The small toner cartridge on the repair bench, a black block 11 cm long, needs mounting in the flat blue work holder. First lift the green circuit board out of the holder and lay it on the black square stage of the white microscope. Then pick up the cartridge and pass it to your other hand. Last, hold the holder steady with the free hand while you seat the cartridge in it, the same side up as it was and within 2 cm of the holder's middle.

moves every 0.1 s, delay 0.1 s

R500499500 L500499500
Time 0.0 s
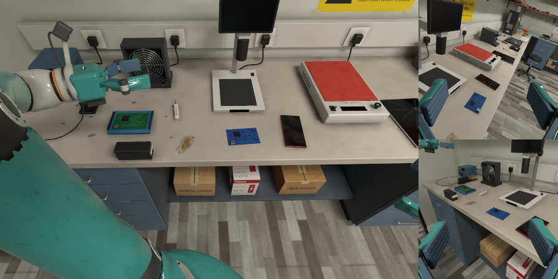C551 R592591298428507569569499573096e592552211 L467569350591507540540477411096e452531276

L495504503500501502500
L488513509500503505500
L480522516499505509500
L474529521499507512500
L472532523500508514500
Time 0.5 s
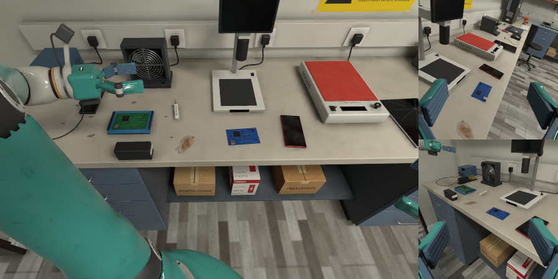C551 R592591298428507569569499573096e592552211 L460576355592517534537480409096e447533282

L472533524500508514500
L471534524500508514500
L471534523500508514500
L471533523501508514500
L471533523502509514494
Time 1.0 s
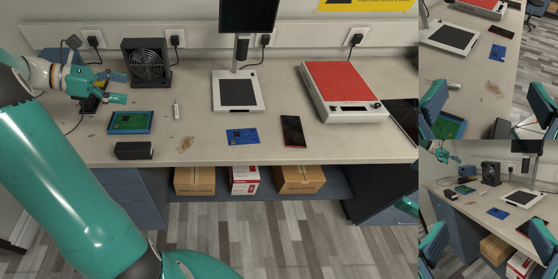C551 R592591298428507569569499573096e592552211 L445595368589541519526489404096e433544301

L471533524502509514500
L471533524502508513500
L471534523502509513500
L472534523502509513500
L476537520502508512500
